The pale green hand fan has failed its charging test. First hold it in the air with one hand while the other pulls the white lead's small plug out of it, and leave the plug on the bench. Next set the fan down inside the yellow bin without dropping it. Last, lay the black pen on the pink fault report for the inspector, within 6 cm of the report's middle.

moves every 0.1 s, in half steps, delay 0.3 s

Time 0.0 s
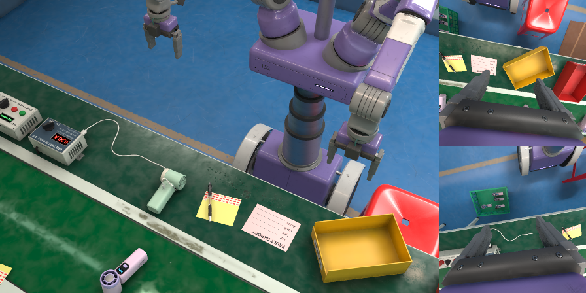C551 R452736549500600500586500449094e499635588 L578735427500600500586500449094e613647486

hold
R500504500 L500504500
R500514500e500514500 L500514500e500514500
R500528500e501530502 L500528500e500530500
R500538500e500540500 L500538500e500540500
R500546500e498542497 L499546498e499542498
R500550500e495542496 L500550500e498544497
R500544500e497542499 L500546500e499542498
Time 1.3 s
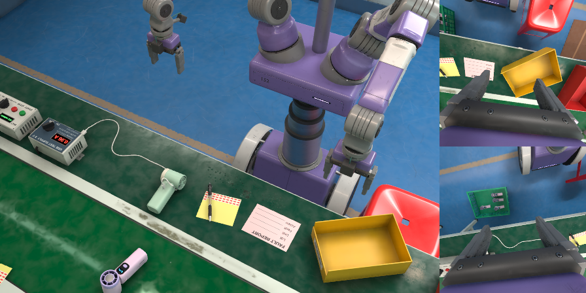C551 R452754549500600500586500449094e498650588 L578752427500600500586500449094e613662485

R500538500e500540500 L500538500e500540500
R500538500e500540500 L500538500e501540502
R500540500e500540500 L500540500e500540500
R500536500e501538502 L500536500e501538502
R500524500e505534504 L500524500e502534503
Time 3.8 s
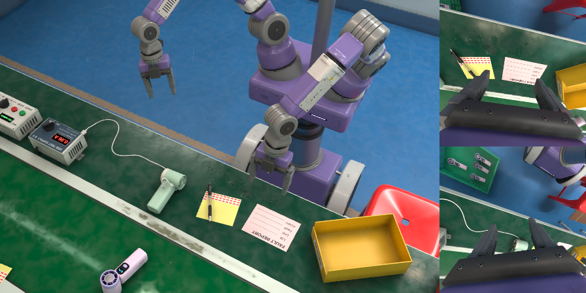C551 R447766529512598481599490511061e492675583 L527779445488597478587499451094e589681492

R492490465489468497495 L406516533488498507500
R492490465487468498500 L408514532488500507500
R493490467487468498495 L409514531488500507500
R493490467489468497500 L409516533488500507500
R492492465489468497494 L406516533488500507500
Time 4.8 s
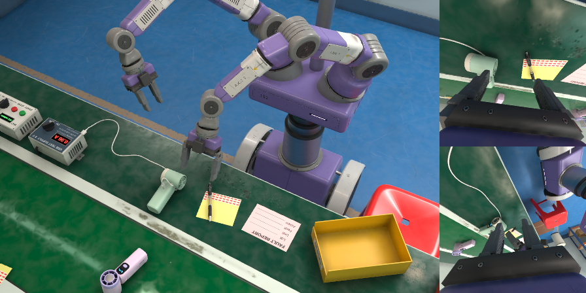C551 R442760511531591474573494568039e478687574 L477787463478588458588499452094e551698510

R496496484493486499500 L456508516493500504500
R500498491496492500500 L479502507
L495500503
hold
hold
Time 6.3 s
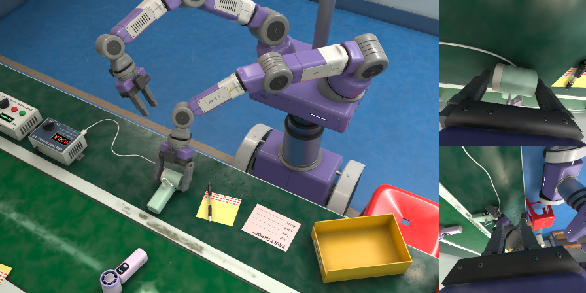C551 R441758503539588475554500584034e473695568 L454802462478583449587494452094e536732515

L500500500500500500460
L500500500500500500460
L500500500500500500460
hold
L500500500500500500460
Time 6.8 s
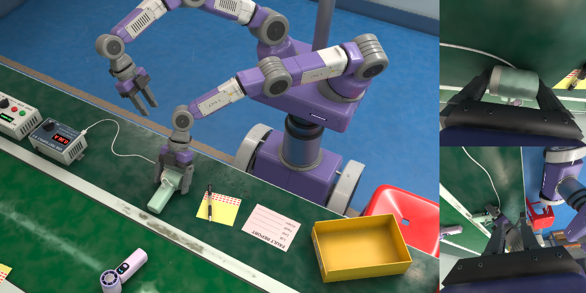C551 R441758503539588475554500584034e473695568 L454803462478583449587494452094e536736514

L500500500500500500490
L500500500500500500490
L500500500500500500490
hold
hold
hold
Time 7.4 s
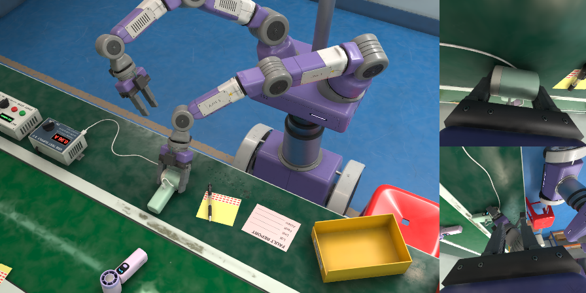C551 R441758503539588475554500584034e473695568 L454803462478583449587494452072e536736514

hold
L502488503
L506472506
L510452510498504501500
L516446516498508501500
R504500500501498497500 L520454523500518500500e525410500
R511502496500494496500 L523470528501526502500e533414493
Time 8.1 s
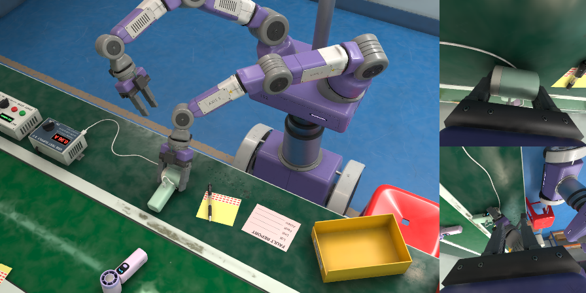C551 R441758503539588475554500584034e473695568 L454800462478583449587494451072e536732514

R524504486498484492500 L524480530502532503500e535420496
R537504484497478490500 L526484534502534503500e535430496
R540506482496476489500 L529486534501536502500
R543506483497474486500 L529486534501536502500
R543504483497472486500 L529484534500536504500
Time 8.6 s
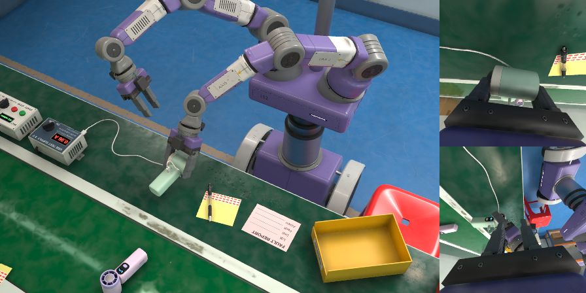C551 R444758502544587477548499587034e472697566 L460790469466582455576495435072e543708514

R543506483497472486500 L529484534500536504500
R545506482497472486500 L527486535501534502500
R544506480497472486500 L526486534501534502500
R542506481497474486500 L529484534502536503500
R541504484497476486500 L530484536502536503500
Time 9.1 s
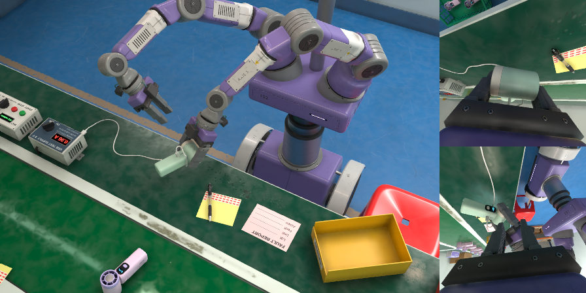C551 R455760497559580487525498597034e471703559 L468786478450581470549497413072e554693512

R533504486497480490500 L529486534502536503500
R522504490499486494500 L527486531502534503500
L521488525499526503500
R502500499499498498500 L514492517499518503500
L506496510
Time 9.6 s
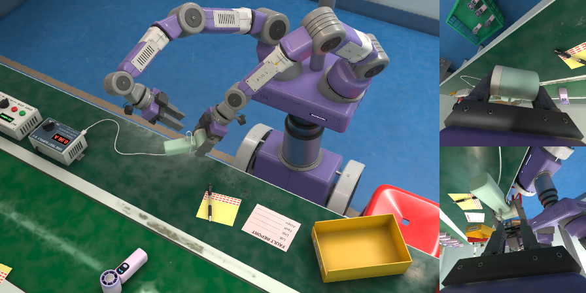C551 R466761493570572499502499600034e471710551 L475783487442580487520499402072e567687502

R500500500
hold
hold
R507506501
R514514501
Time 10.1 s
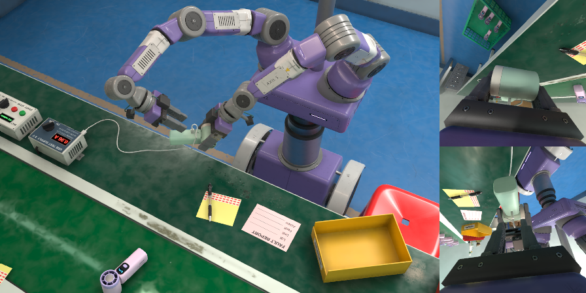C551 R467762492571570502497500600034e471711549 L479781492439579498502499400072e573687495

R522520502499500503500
R526526501499502503500
R526526501
R519522501
R513514499
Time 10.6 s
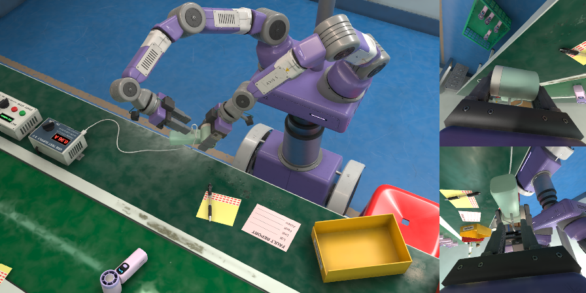C551 R471765492570571502498500600034e471709551 L479781492439579498503499400072e573687495

R509508500
R504504500
hold
hold
R500500500500500500466
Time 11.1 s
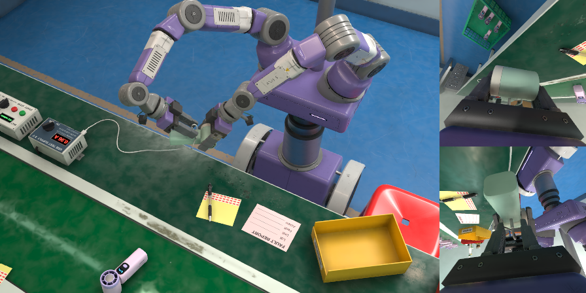C551 R475769492570571501498500600034e471707553 L479781492439579498503499400072e573687495

hold
hold
hold
hold
hold
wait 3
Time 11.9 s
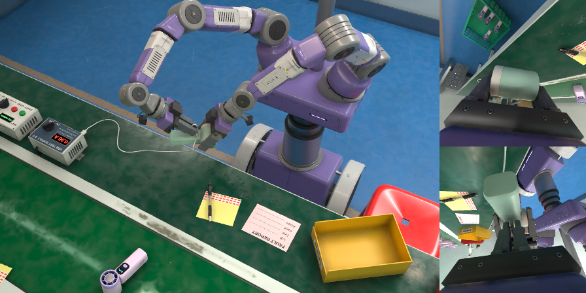C551 R475770492570571501498500600011e471707553 L479781492439579498503499400072e573687495

hold
R500494500
R500488500
R501480502
R500470500
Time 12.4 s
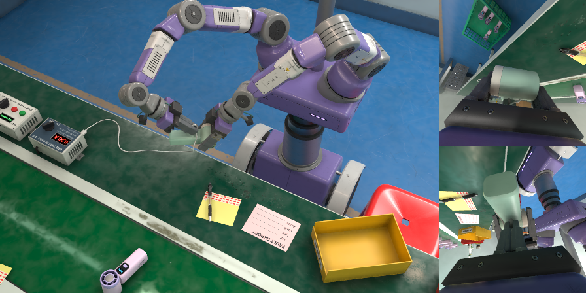C551 R475770492570571501498500600005e471707553 L479781492439579498503499400072e573687495

R496462498
R491462496
R485476486501502502500
R480488472500506504500
R477498463501514511500
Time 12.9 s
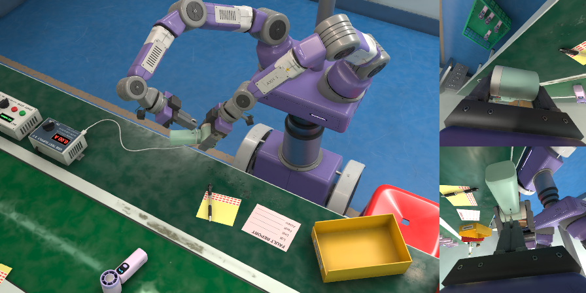C551 R475764492570571501498500600005e472705553 L479781492439579498503499400072e573687495

R476506461503520517500
R475508459503522521500
R473508460504524523500
R473508460502526524500
R472506463501524522500
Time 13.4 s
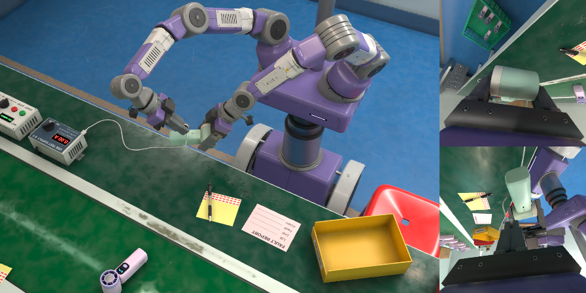C551 R469761483563578495510499599005e474707548 L479781492439579498503499400072e573687495

R479504471503520517500
R484504479502514512500
R491502489
R498500497499502503500
hold
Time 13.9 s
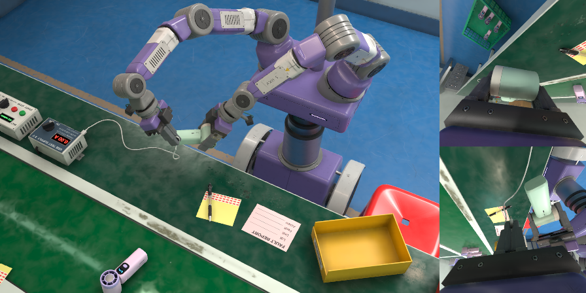C551 R462763474546588486530499595005e477706544 L479781492439579498503499400072e573687495

hold
R494510501502504503500 L517494493
R486524503506510506500 L535488485
R476540507509518511500 L560482475
R468552509512522516500 L580478466
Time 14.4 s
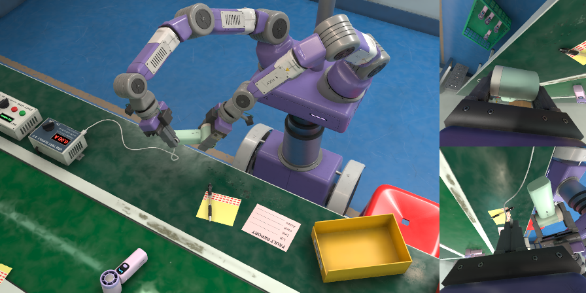C551 R461763473542589485533500594005e478705544 L480781492439579498503499400072e573687495

R464558509514526520500 L588478457
R461562508513528523500 L591484449
R461562508512526521500 L587492442502500499500
R462560510513526518500 L582498438
R463560512514526520500 L578500435499498498500
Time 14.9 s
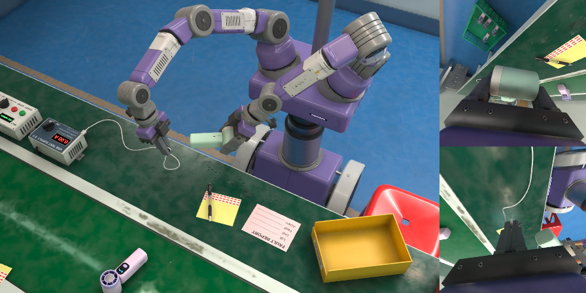C551 R453776475527596488551497586005e478705543 L499776483439579498503499400072e590682490

R465558511514526520500 L578502435
R466556510513524518500 L578500435502498499500
R472552507511520515500 L579500432502498499500
R482546505506512510500 L577500433499498498500
R490538503503506505529 L577502433e575536494
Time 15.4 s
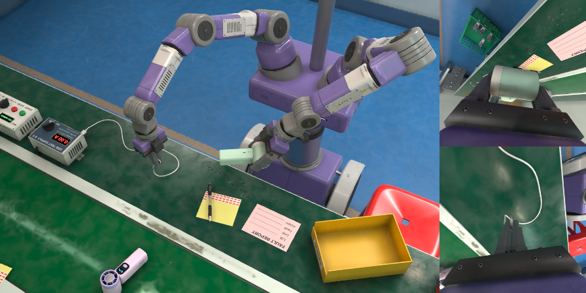C551 R443793478507600496572498570005e479709539 L521775465440580497504499400072e616687480

R497526502 L579502432500498500500e571540496
R500516500 L582502430502496499500e565536502
R500506500 L580500434
L578500435499498498500
L577502433
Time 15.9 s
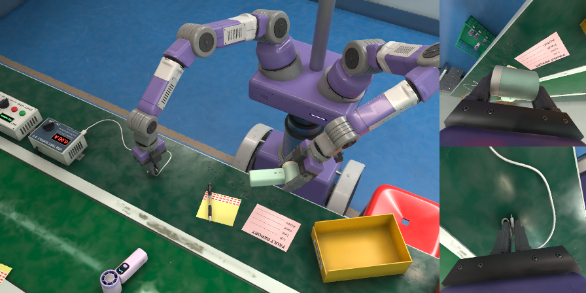C551 R439803479500600500577500564021e479715535 L543776446441581496506500400072e638697478

L577502433500498500500
L578502435500496500500
L578502435499496498500
L579500432e520536495
L581500431501498497500e514536492
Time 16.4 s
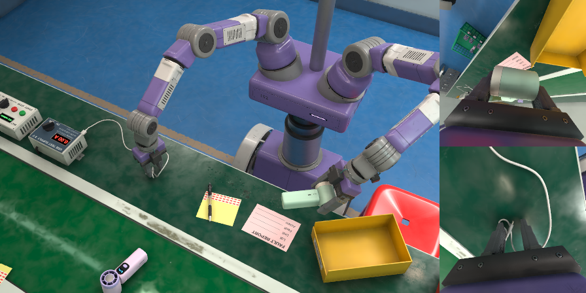C551 R439804479500600500577500564034e479716535 L565776428442581495508500400072e651706479

L580502434e507536489
L573500438499498498500
L556500452
L536500470
L517500486
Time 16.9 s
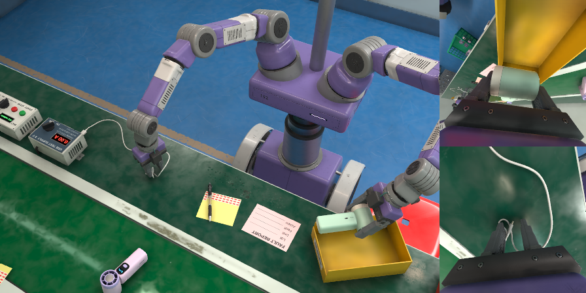C551 R439804479500600500577500564034e479716535 L587776409443582495509500400072e656715477

hold
hold
hold
R500484500 L500510500
R500466500 L500522500
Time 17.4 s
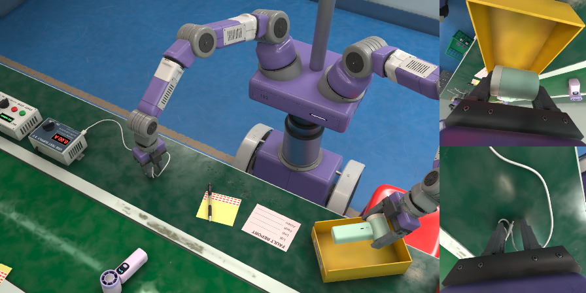C551 R439804479500600500577500564034e479716535 L594776403444582494510499400072e655719476

R503442498498502501500 L498540501
R510428494497504499500 L499554498500498500500
R528442484497510499500 L499560498
R548468471496520498500 L499560498
R567490455494528497500 L498558501
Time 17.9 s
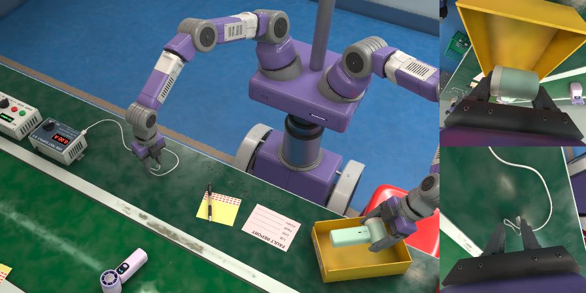C551 R439797479500600500578500563034e480712536 L594782403444583494510500400072e655721475

R579502449494532497500 L500552500
R582506447492532498500 L500540500
R582506447491532496500 L500528500
R581504448491534496500 L500516500
R579504449491534496500 L500508500
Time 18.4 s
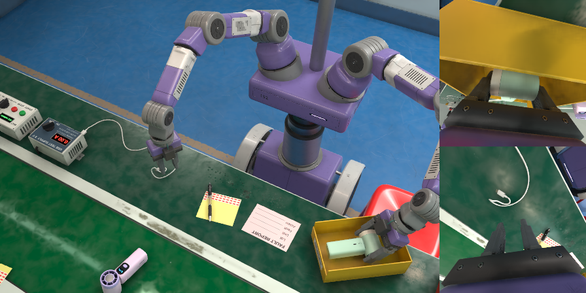C551 R454788469501600495589501546034e487704534 L594798403444583494510500401072e655730473

R577506450492532498500 L500504500
R575506451494530497500
R558502460494524497500
R538502474495516498500 L500500500500500500511
R519502489497508499500
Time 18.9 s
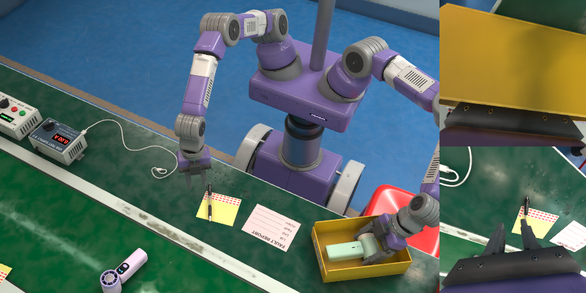C551 R478790453501599485599501513034e497701527 L594803403444582494511500401072e655733472

R505500497
hold
hold
hold
R500500500
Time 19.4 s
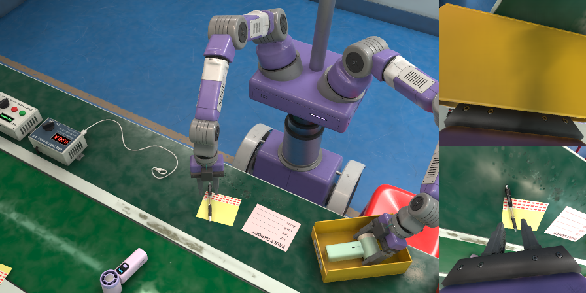C551 R485791448500598482600500502034e503701524 L594803403443582494511500401072e655733472

hold
hold
hold
hold
R500510500 L500482500e503498501
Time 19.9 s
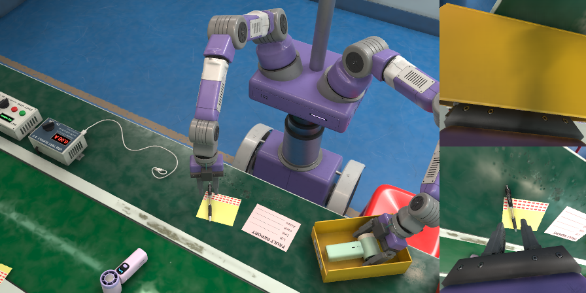C551 R485790448500598482600500502034e503701524 L593803403444582494511500401083e655733472

R499522498 L500460500
R501538497 L502436499
R501550497500502500500 L500414500
R501548497 L498402501
R499540498 L498402501
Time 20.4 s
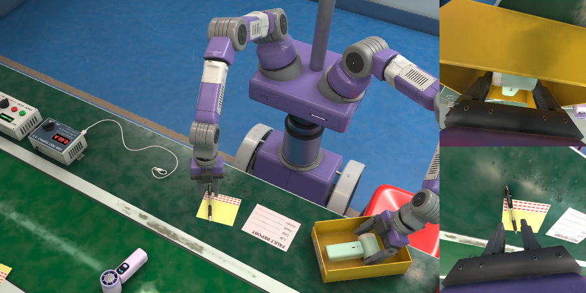C551 R485793448500598483600500502034e503702523 L594798403444582494511499401083e656731473

R499526498 L500424500
R500514500 L500452500
R500506500 L500478500
hold
hold
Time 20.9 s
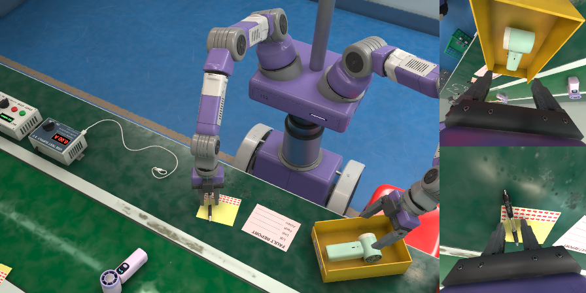C551 R485804447500598483600500502034e502708520 L594774403444582493511499401083e655718476

R500500500500500500466
L500500500
hold
hold
hold
hold
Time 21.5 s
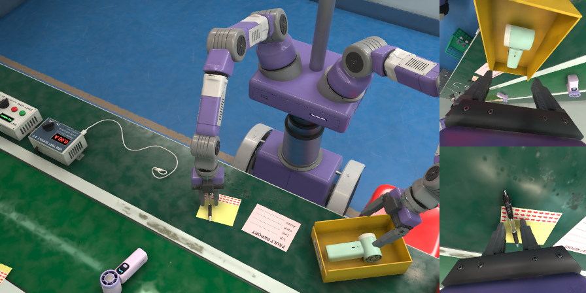C551 R485805447500598482600500502024e502709520 L593771403444582494511500401083e654716476

hold
hold
R505486497
R511472496
R524458489
R542456481
